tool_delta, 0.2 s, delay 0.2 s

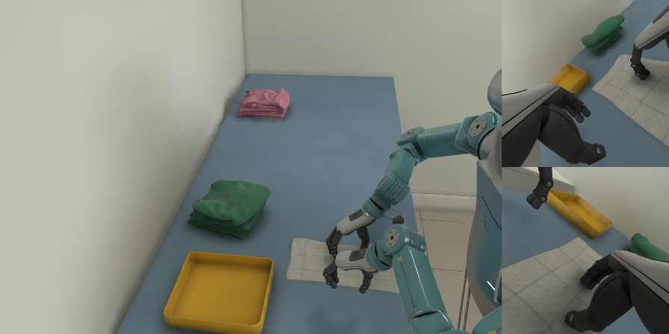R 232 950 1087, -4 99 -15, -100 -4 1, 51, tips 15 14 124, 21 79 125, 4 80 125. L 201 894 914, -1 99 11, 92 5 -38, 51, tips 15 -14 125, 21 -79 125, 4 -80 125. Base. Camera 966, -2 52 86, 100 4 0

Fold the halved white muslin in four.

R489498498500500500501t500499500i500500500m500500500 L500500500500500500499t500500500i500500500m500500500 B500500500
